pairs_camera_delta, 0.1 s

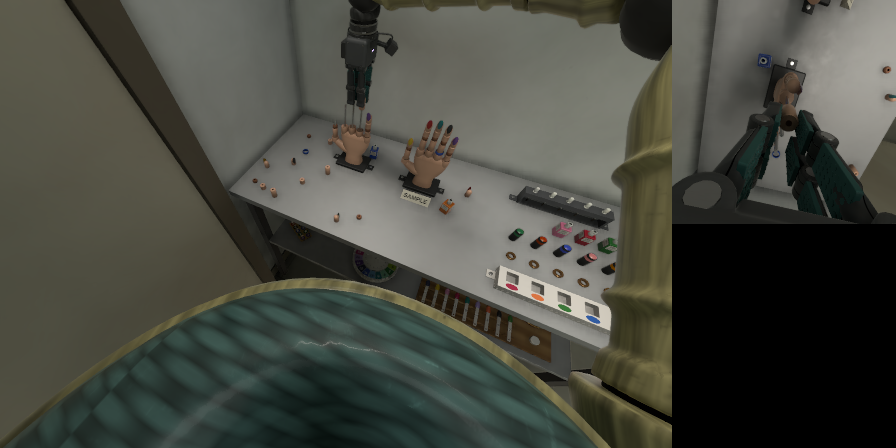R 63 -361 687, 0 57 82, -45 74 -51, 17. Camera 1367, 0 -56 -83

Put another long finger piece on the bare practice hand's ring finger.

position x=+0 y=+6 z=+9 grip=-17
